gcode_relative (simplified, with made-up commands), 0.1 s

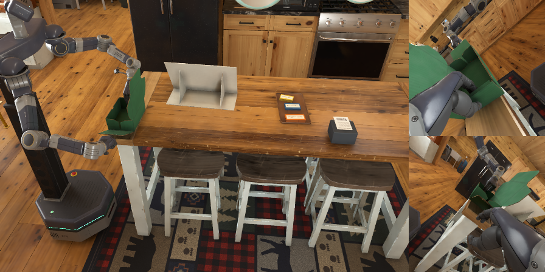R 487 -282 17, 2 35 -94, -2 94 35, 49, tips 21 34 125, 21 98 125, 4 99 125, -10 40 70, -21 39 61. L 486 118 42, 2 -11 -99, 2 99 -11, 3, tips 8 -32 124, 19 -51 122, 6 -50 123, -10 -44 55, -22 -42 51. Base. Camera 1146 -1554 1170, -10 78 -62, 99 11 -2

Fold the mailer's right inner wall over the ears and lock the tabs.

T1 G91 G1 X-0.4 Y13.3 Z13.7 A2.7 B0.1 C0.2 S49.3
T2 G91 G1 X0.0 Y0.0 Z0.0 A0.0 B0.0 C0.0 S0.0
